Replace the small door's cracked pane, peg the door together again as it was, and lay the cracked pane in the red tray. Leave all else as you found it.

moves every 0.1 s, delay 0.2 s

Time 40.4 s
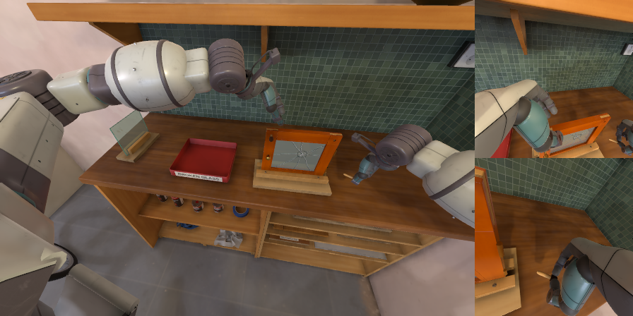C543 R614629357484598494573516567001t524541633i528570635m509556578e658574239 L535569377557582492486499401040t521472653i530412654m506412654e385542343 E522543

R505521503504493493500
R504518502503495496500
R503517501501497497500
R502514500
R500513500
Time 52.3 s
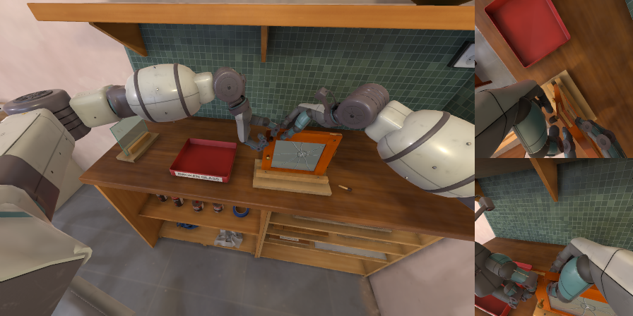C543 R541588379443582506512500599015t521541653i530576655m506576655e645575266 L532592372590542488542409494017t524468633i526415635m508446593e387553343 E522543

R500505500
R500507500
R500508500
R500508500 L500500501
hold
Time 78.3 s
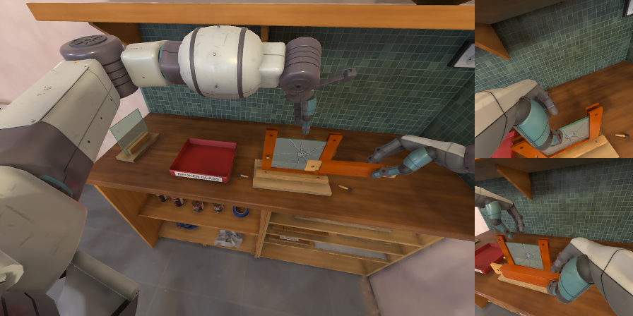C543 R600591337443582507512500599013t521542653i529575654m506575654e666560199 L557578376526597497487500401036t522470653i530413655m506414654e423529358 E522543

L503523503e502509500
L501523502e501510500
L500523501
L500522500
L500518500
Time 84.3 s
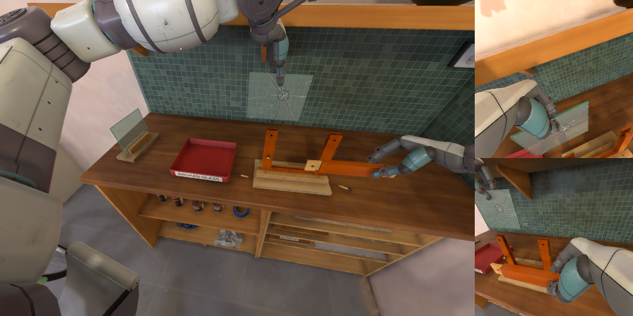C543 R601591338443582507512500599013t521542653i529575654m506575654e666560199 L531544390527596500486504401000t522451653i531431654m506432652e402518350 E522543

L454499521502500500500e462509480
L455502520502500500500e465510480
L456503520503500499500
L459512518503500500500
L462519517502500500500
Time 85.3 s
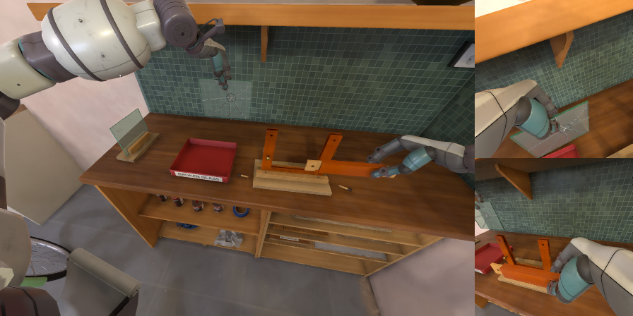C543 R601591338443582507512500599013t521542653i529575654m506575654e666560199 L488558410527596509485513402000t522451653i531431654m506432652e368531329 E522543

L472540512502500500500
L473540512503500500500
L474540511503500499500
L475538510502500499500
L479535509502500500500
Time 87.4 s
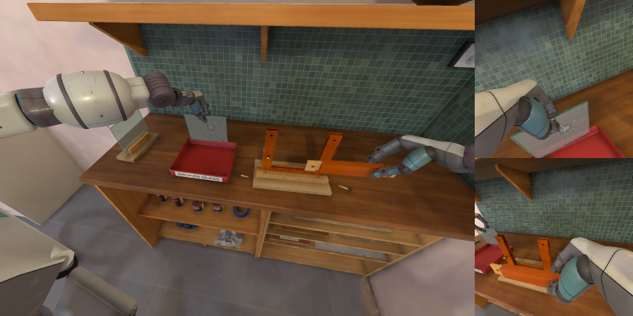C543 R601591338443582507512500599013t521542653i529575654m506575654e666560199 L464598421529595515484521403000t522451653i531431654m506432652e354543314 E522543

L500502500
L500505499501500500500
L501510499
L501514498502500499500
L502519497502500499500
L501521496502500499500
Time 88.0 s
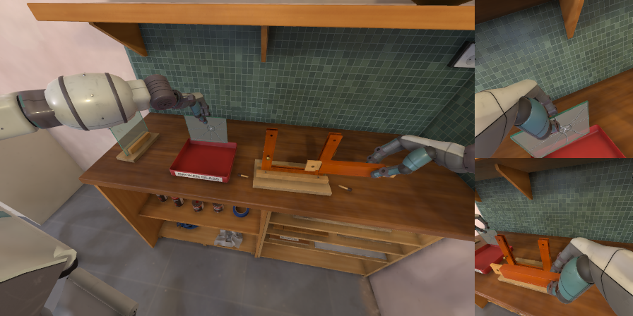C543 R601591338443582507512500599013t521542653i529575654m506575654e666560199 L464600421529594516484521404000t522451653i531431654m506432652e354544314 E522543

L501520493503500500500e497501497
L499519489504500500500
L498517484505500499500
L496516480506500499500
L495520476507500499500
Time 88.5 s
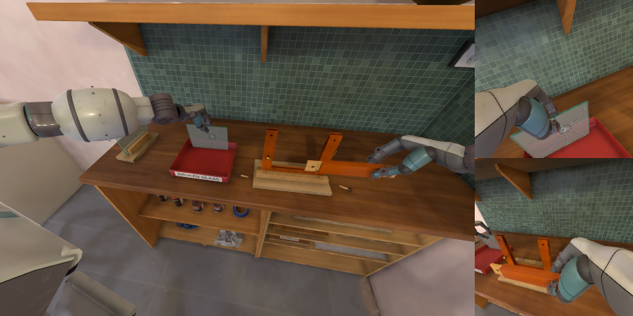C543 R600591337443582506512500599013t521542653i529575654m506575654e666560199 L464611418529593521484526405000t522451653i531431654m506432652e353546313 E522543

L495524475508500499500
L496524477508500498500
L495523478509500498500
L495526478509500498500t500487496m500504499
L496528479509500498500i500505498m500505498
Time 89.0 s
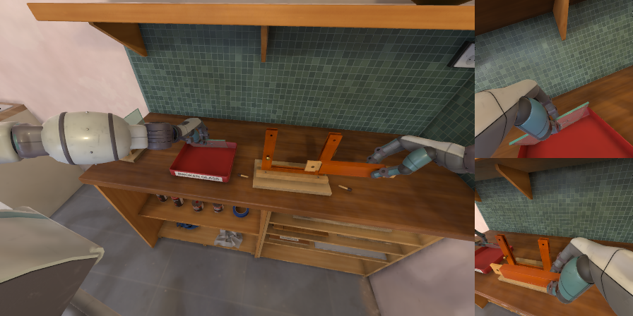C543 R600591337443582507512500599013t521542653i529575654m506575654e666560199 L463619407532589534485540410000t522453654i531433653m506433651e348548305 E522543

L496530482508500498500
L497530485507500498500t501484495m501508497
L498527489505500499500i499504499m501509497
L498523492503500499500m500507498
L499518495501500499500
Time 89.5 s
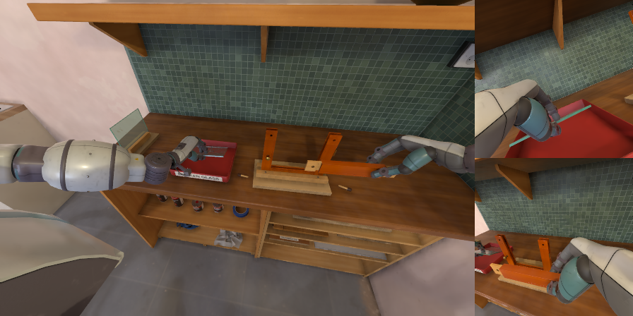C543 R601591337443582507512500599013t521542653i529575654m506575654e666560199 L461631397534579551486558420007t521458655i531433653m506429652e347553303 E522543

L499513497499500499500
L499508500
hold
hold
L499505502495500500500t502484496i500503499m500507498
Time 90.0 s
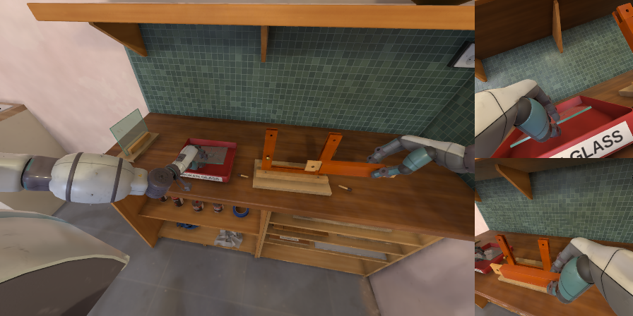C543 R600591337443582507512500599013t521542653i529575654m506575654e666560199 L461637394535574557487564424010t520460655i530433654m505426652e348556304 E522543

L499505503493500500500t501495499i500501500m500503500
L499505505491499500500t500499500i500499500m500500501
L499504506489499501500t500499500m501500500
L500502506488500501500t500498499i500499500m500500499
L500503505488500501500t500498499i500498500
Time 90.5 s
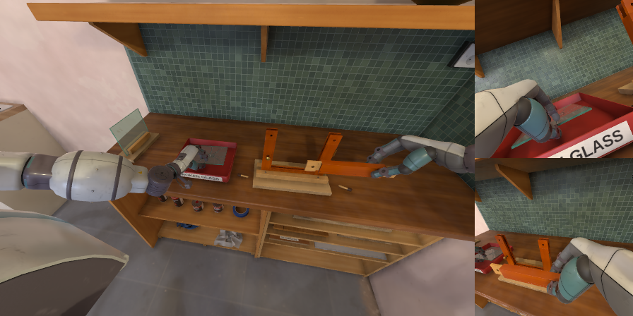C543 R600590337443582507512500599013t521542653i529575654m506575654e666560199 L461639395534578552487559420015t520463656i530432654m505424653e348556304 E522543

L501504505488500502500t500500499i500496500m500498500
L501504506488500502500t501502498i500492500m500493501
Rt505546477m501482491 L501505506488500501500t502504498i500488501m500487503
L501505506489500501500t502507497i500487501m501482503
L501503503492500501500t502510498i500489501m501482502
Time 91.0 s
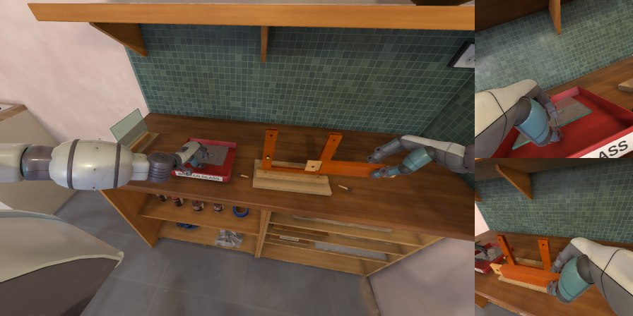C543 R601591338443582507512500599013t521542653i529575654m506575654e666560200 L461640397532588536485542410024t520466654i530425654m505418652e348553305 E522543

L501503499494500501500t502509499m501486501
L500502495t502508500m500499500
L499500492t501506501m500507500
L498495492m500509500
L498488494t500503502m500506500
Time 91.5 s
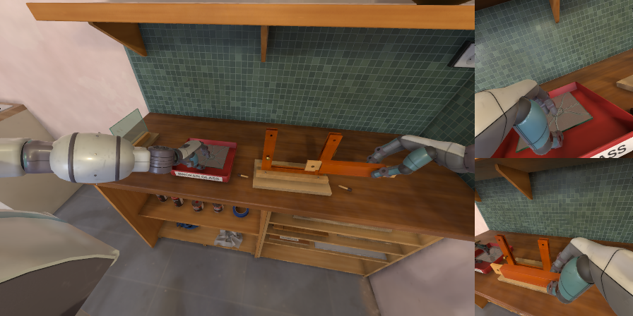C543 R600591337443582507512500599013t521541653i529575654m506575654e666560199 L461640396530592526485531406046t523473651i530412655m506400655e348552305 E522543

L499478497t499498502m500504500
L500471499t499496501m500503500
L500468500t499496500m500503500
L500469500m500503500
L500476500
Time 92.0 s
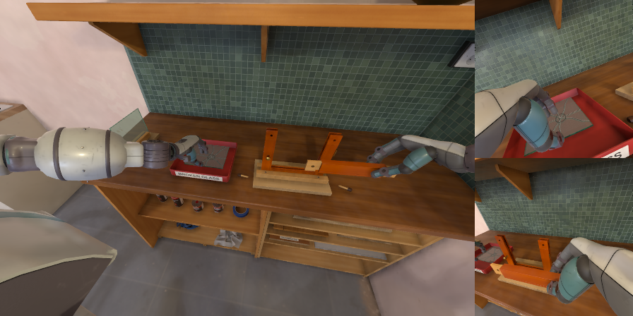C543 R601590337443582507512500599013t521541653i529575654m506575654e666560199 L460628394530592526485531406042t522474653i530412655m506410655e345548300 E522543

L500485500t500499500
L500494500
L500498500
hold
hold
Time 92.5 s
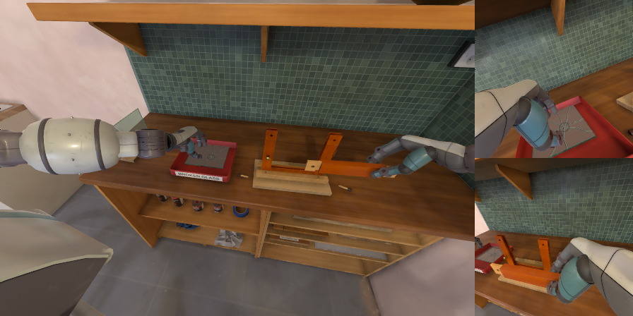C543 R600590337443582507512500599013t521541653i529575654m506575654e666560199 L460621393530592526485531406040t522473653i530412655m506412655e344546298 E522543

L497499501499499500500
L492497503499497499500
L484495506499493498500
L477493509499490498500
L470489512498487498500
L465486514497484497500
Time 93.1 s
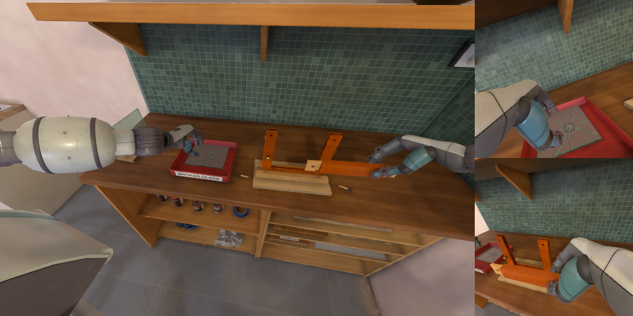C543 R600590337443582507512500599013t521541653i529575654m506575654e666560199 L456619395530592527492530405040t522473653i530412655m506412655e343545297 E522543

L461485515497483497500
L459485516497482497500
L459485516497482498500
L459486516497482498500
L460485517497482497500
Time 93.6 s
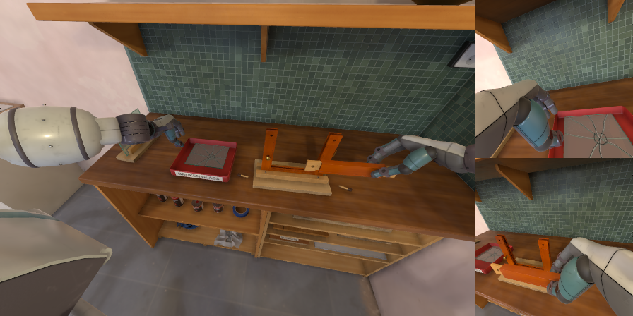C543 R601590337443582507512500599013t521541653i529575654m506575654e666560199 L435612403527591530523525406040t522473653i530412655m506412655e340542290 E522543

L459485516497481497500
L459485516497481497500
Re500500499 L460485516497482498500e500503499
L460485517497482498500
L456483518497480497500
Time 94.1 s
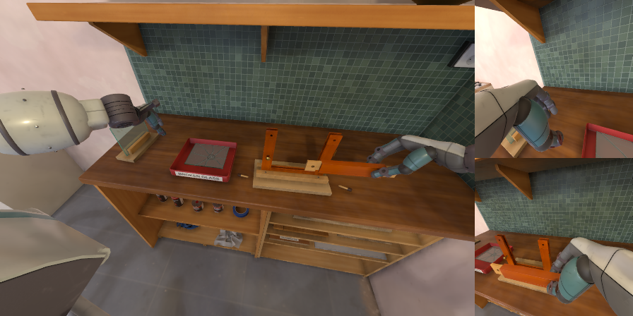C543 R601590337443582507512500599013t521541653i529575654m506575654e666560199 L413604412522592533554517417040t522473653i530412655m506412655e338540287 E522543

L457484517497481497500
L460486516497482498500
L460485517497482498500
L460485517497482498500
L460485517497482498500
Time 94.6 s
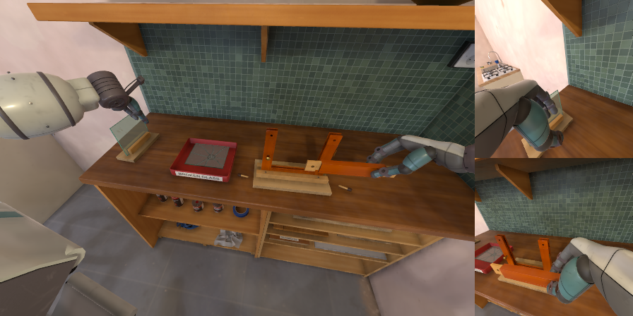C543 R601591338443582507512500599013t521541653i529575654m506575654e666560199 L391595421516593534579509439040t522473653i530412655m506412655e339541289 E522543

L461487516497482498500
L465492515498484498500
L471498513498487498500
L478504509498490499500
L484507506499493500500
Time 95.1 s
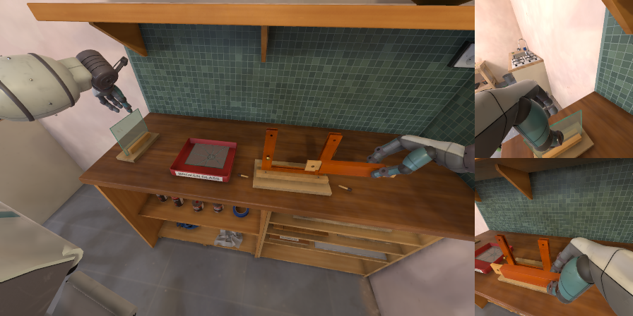C543 R601591338443582507512500599013t521541653i529575654m506575654e666560199 L371589429511594534594501466040t522473653i530412655m506412655e342541295 E522543

L491509504500496500500
L497508501
L499505500
hold
L500500500
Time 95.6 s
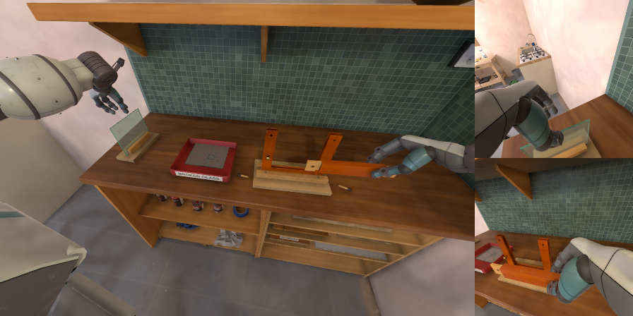C543 R601591338443582507512500599013t521541653i529575654m506575654e666560199 L365593431509594533597500475040t522473653i530412655m506412655e344541298 E522543

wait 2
L501503499500499500500
L503506499500499499500
L505511498499499498500
L505515498499499498500
L504518499
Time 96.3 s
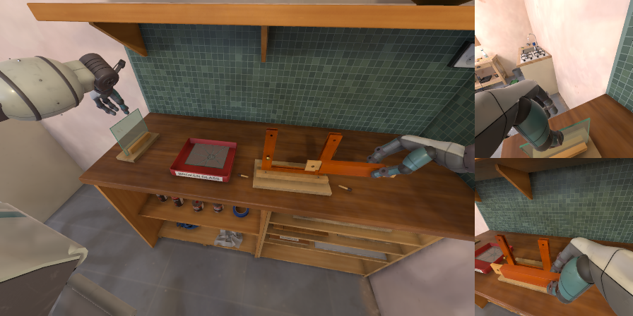C543 R601591338443582507512500599013t521541653i529575654m506575654e666560199 L365594431509594533597499476040t522472653i530412655m506412655e344542299 E522543

L502518499500499499500
L501518500
L500517500
L500513500
L500508500
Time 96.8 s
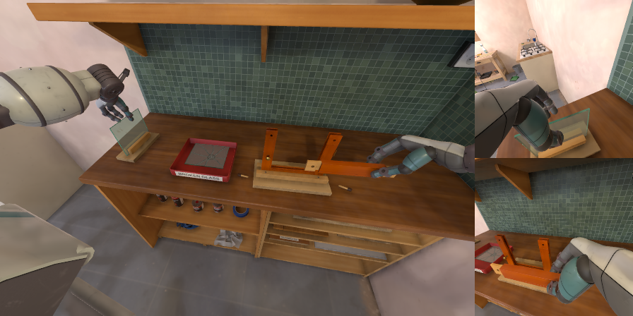C543 R601591338443582507512500599013t521541653i529575654m506575654e666560199 L367603431511594533597497478040t522472653i530412655m506412655e344543299 E522543

L500504499
hold
L500500500
hold
hold
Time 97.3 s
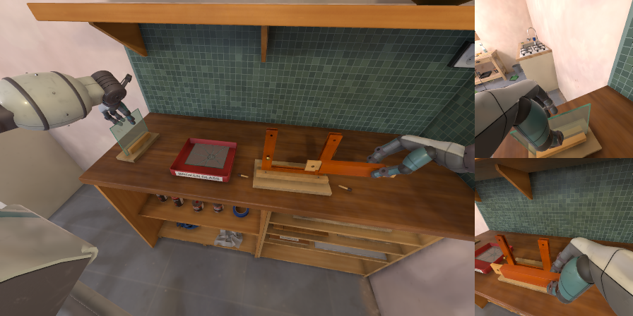C543 R601591338443582507512500599013t521541653i529575654m506575654e666560199 L367607431511594533597497477040t522472653i530412655m506412655e345543300 E522543

hold
Lt499494501i500504501m499504501
Lt499493501i501504501
Lt500492500i501504500m499505500
Lt501490499i500505499m500506499
Lt502490499i499505500m500506499
Lt502491499i500504500m501506499
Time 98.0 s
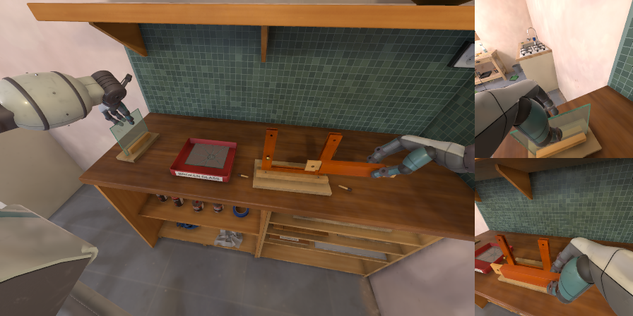C543 R601591338443582507512500599013t521541653i529575654m506575654e666560199 L367607431511594533597497477027t521465654i531417655m505417655e345543300 E522543

Lt502491499i500505500m501506499
Lt501491499i500506499m500506499
Li499507499m500506499
Li499507498m500506498
Lt500497499i500507498m501507497
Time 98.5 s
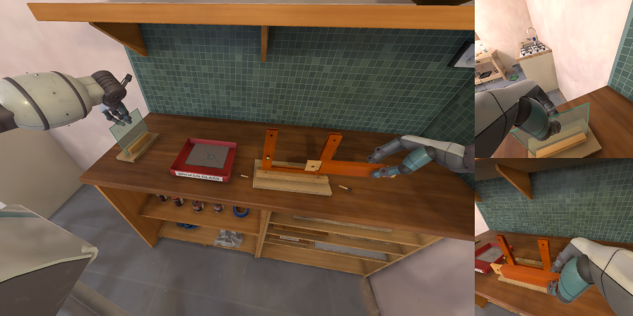C543 R601591338443582507512500599013t521541653i529575654m506575654e666560199 L367607431511594533597497477004t524450652i531425655m506427654e345543300 E522543

Lt500495498i500508497
Lt499493497i500508497
L500497500t499490497i499508497
L500492500t499488496
L500485500t499487496
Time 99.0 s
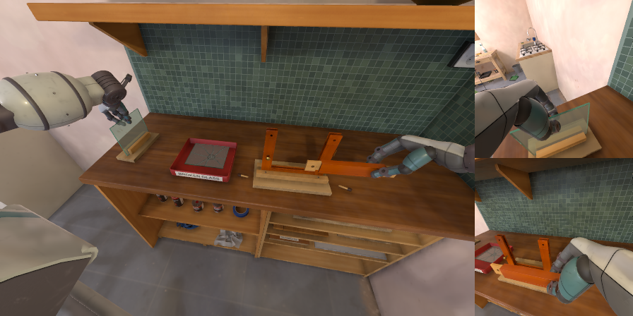C543 R601591338443582507512500599013t521541653i529575654m506575654e666560199 L367607431511594533597497477000t523451652i530431653m506430653e345543300 E522543

L499480499
L499477499
L499477500
Rt505545478i500467483 L500483500
L500489500
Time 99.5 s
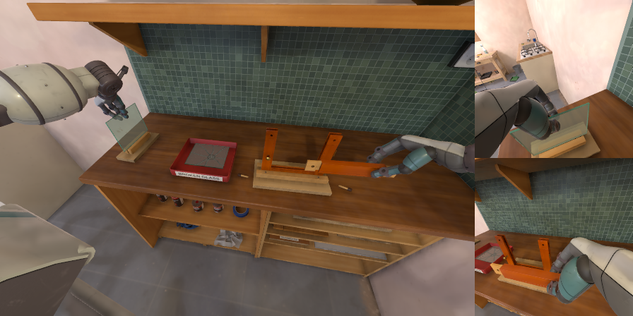C543 R601591338443582507512500599013t521541653i529575654m506575654e666560199 L367599431511594533597497477000t523450653i530430654m506430653e344542299 E522543

hold
hold
hold
L500499500
hold
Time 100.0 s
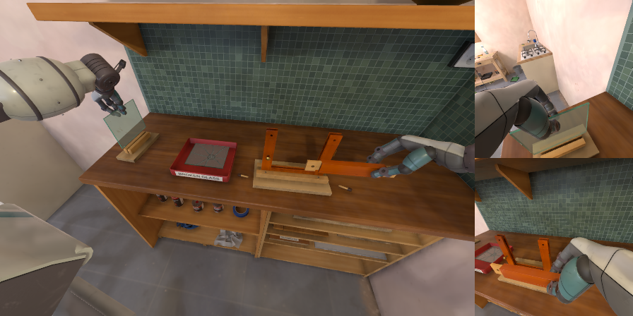C543 R601591338443582507512500599013t521541653i529574654m506575654e666560199 L367595431511594533597497477000t523450653i530430654m506430653e344542299 E522543

L504497499500501500500
L509495497500502500500
L517492494500504500500
L525490492500506500500
L533486490500507500500
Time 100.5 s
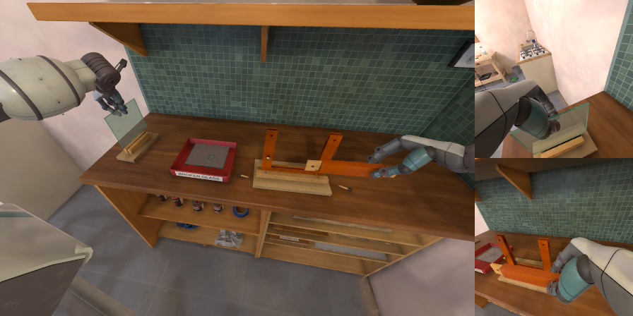C543 R601591338443582507512500599013t521541653i529574654m506575654e667560199 L369594430511594532597497475000t523450653i530430654m506430653e344542299 E522543

L539483489500508500500
L543482488500509500500
L545482487500510500500
L545482487500510500500
L545482487500510500500e503496506
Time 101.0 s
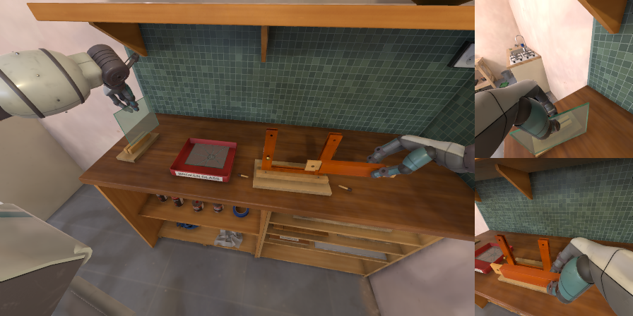C543 R601591338443582507512500599013t521541653i529574654m506575654e666560199 L389586424515594531592497462000t523450653i530430654m506430653e344541299 E522543

L545481487500510499500e505495508
L546480487500509499500e505496509
L545483487499509500500
L545482488500510500500
L545481488500510500500
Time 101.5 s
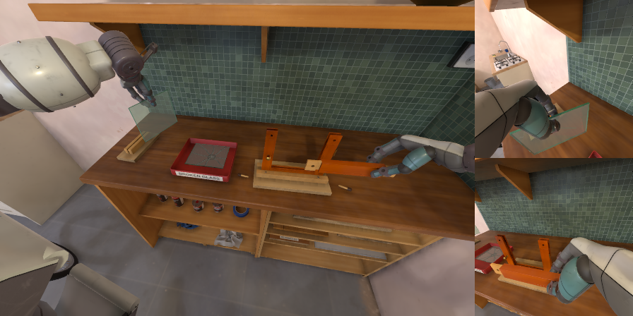C543 R601591338443582507512500599013t521541653i529574654m506575654e667560200 L414577418521594528584498446000t523450653i530430654m506430653e346540303 E522543

L545481487500510500500
L545481487500510500500
L545481487500510500500
L545481487500510500500e514494519
L545482487500510499500e517492520
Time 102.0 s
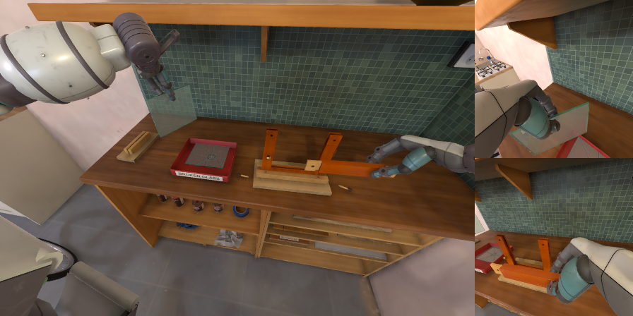C543 R601591338443582507512500599013t521541653i529574654m506575654e667560199 L438567411525594525573499432000t523450653i530430654m506430653e352539311 E522543

L545482487500509499500e517493520
L545480487500509500500e518493521
L545482487500510500500
L545482488500510500500
L545481488500510500500
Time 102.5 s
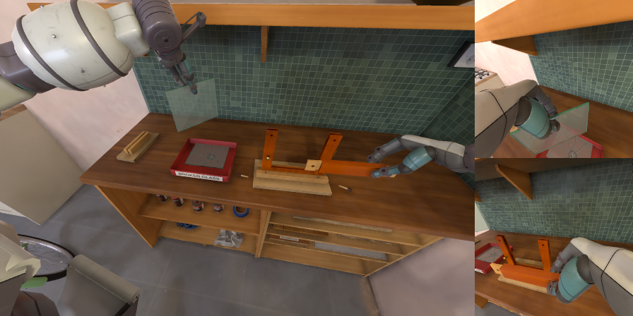C543 R601591338443582507512500599013t521541653i529574654m506575654e666560199 L462557404528594520560499420000t523450653i530430654m506430653e361536322 E522543

L545481487500510500500e525490522
L545482487500510500500e526489521
L545482487500509500500e527490521
L544483487500509500500e528491520
L544487488500510500500e526491518
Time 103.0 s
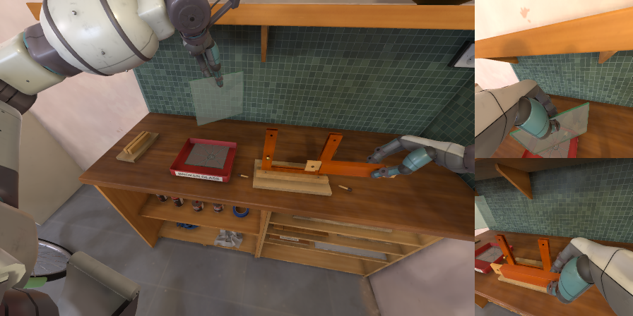C543 R601590338443582507512500599013t521541653i529574654m506575654e666560199 L489547396531594515543500410000t523450653i530430654m506430653e377530336 E522543

L543490489500510499500
L541493489500510499500
L540497488500510500500
L539499488501510500500
L539500489501510500500e524497512
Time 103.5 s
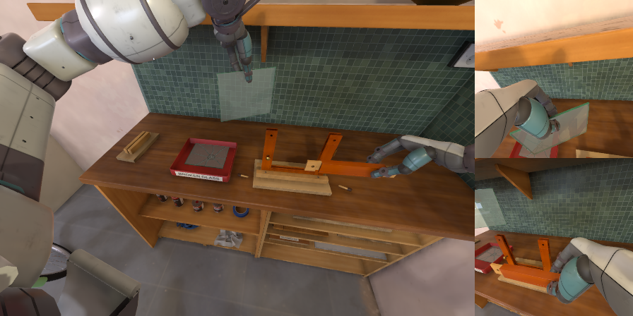C543 R601591338443582507512500599013t521541653i529574654m506575654e666560199 L510543390533594509527500404000t523450653i530430654m506430653e389528344 E522543

L539500489500510500500e525496511
L539499489500510499500e526497511
L539500489500510499500e527499511
L539501489501510500500e528499511
L539499489501510500500e528498510
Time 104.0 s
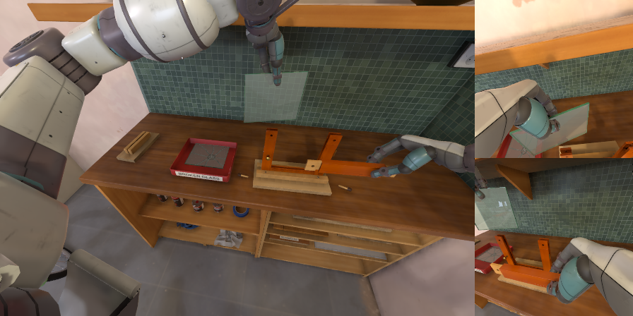C543 R601591338443582507512500599013t521541653i529574654m506575654e666560199 L532543384534594503509500400000t523450653i530430654m506430653e403526351 E522543

L539499489500510499500e528499508
L537500489500509499500e527500507
L531499491501507499500e523499506
L524501493500506500500
L516500496500505500500
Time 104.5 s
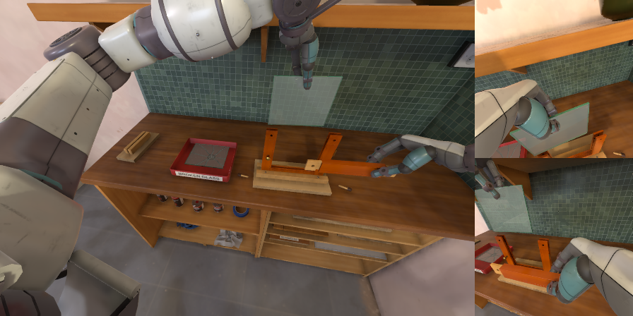C543 R601590338443582507512500599013t521541653i529574654m506575654e666560199 L552543379534594498491501400000t523450653i530430654m506430653e418526357 E522543

L509497497
L504499498
hold
hold
hold
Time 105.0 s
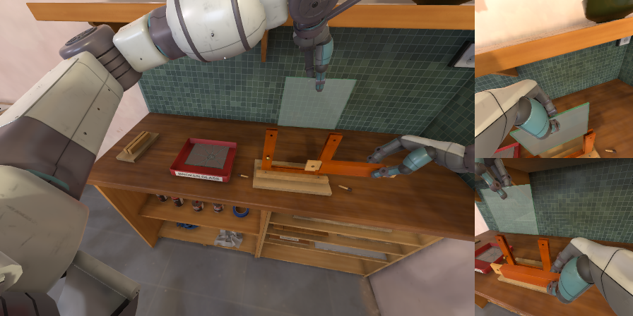C543 R601591337443582507512500599013t521541653i529574654m506575654e666560199 L559544377533594496486501401000t523450653i530430654m506430653e425525358 E522543

L499500500
L499502500500501500500
L499504500
L499506500
L500505500
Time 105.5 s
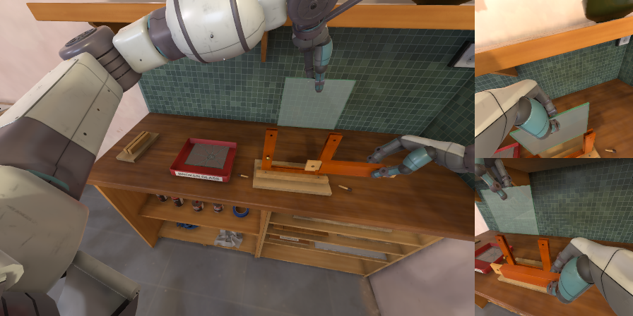C543 R601591337443582507512500599013t521541653i529574654m506575654e666560199 L559544377533594496485501401000t523450653i530430654m506430653e425526358 E522543

L500504500
hold
hold
hold
L500499499
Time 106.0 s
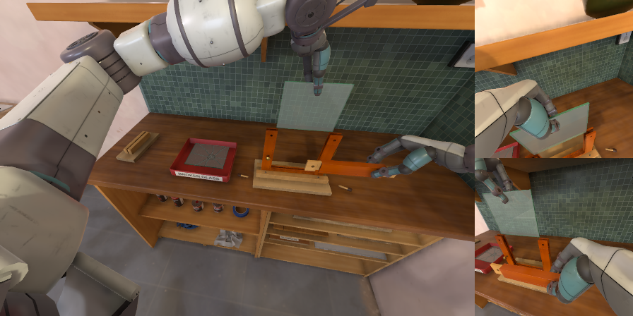C543 R601591337443582507512500599013t521541653i529574654m506575654e666560199 L558547377534594496485501401000t523450653i530430654m506430653e424527358 E522543

L500500499
L500502499
L500503499
L500506499
L500508500
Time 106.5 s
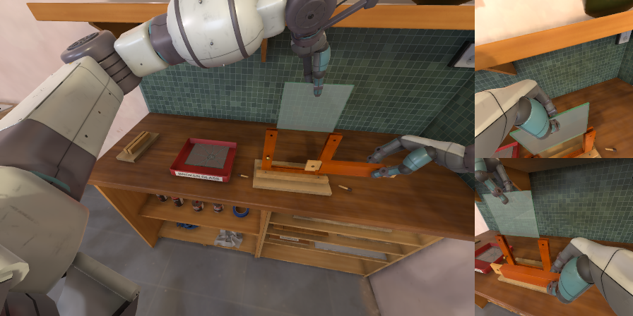C543 R601591337443582507512500599013t521541653i529574654m506575654e666560199 L559548376533594496485501401000t523450653i530430654m506430653e424528358 E522543

L499511500
L499512500e497504499
L500513500e497504499
L500511499e498505500
L500509499e499505501
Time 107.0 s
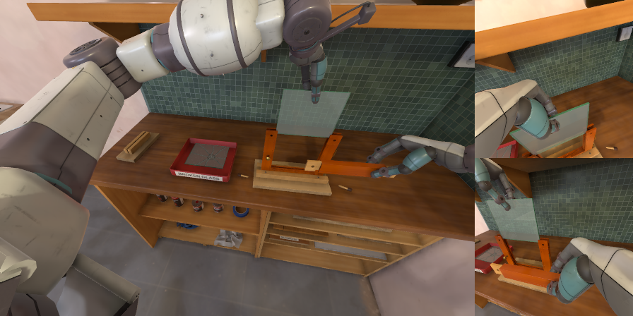C543 R601591338443582507512500599013t521541653i529574654m506575654e666560199 L559553377534594496485501401000t523450653i530430654m506430653e424530358 E522543

L500505500e499503500
L500500500e499500500
Le499499500
L499501499499500500500
hold
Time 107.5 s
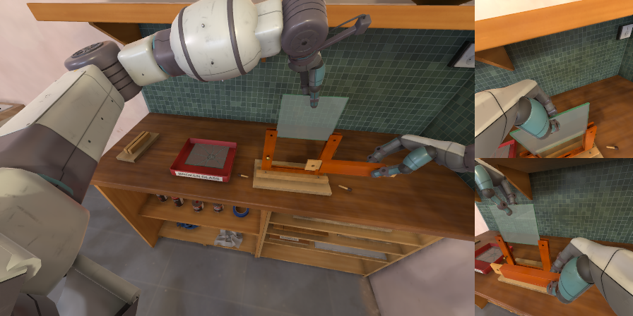C543 R601591337443582506512500599013t521541653i529574654m506575654e666560199 L559557376534594496485501401000t523450653i530430654m506430653e423532358 E522543

hold
hold
hold
L500500501
L500501501500499500500
L500502501
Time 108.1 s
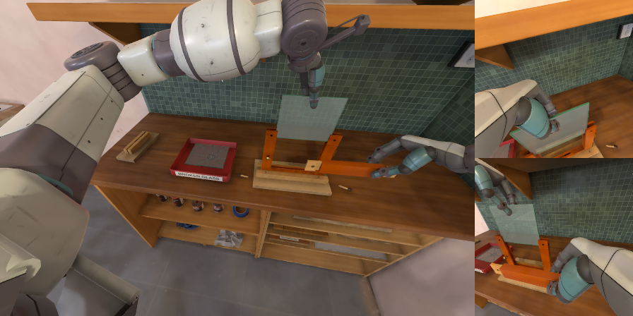C543 R601591337443582507512500599013t521541653i529574654m506575654e666560199 L559557376534594495485500401000t523450653i530430654m506430653e423532358 E522543

L500503500
L500506500
L500507500
L499507500
L499505500
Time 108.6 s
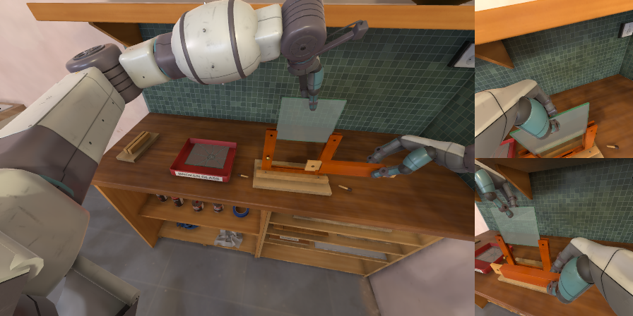C543 R601591337443582507512500599013t521541653i529574654m506575654e666560199 L559559377534594495486500401000t523450653i530430654m506430653e423533358 E522543

L500504500
L500502499
hold
hold
hold
